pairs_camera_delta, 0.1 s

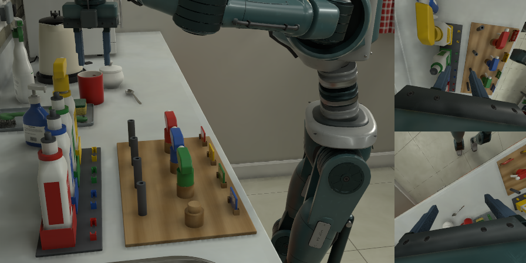R 6 -365 1535, 0 92 38, -14 38 -92, 110. L -225 -157 1152, 0 92 38, 100 -2 6, 44. Base. Camera 569, 0 -92 -38

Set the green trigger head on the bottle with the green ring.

R: position x=+0 y=+0 z=+0 rotation rx=+0.1 ry=+0.0 rz=+0.0 | L: position x=+48 y=+33 z=-18 rotation rx=+0.0 ry=-1.6 rz=-1.3
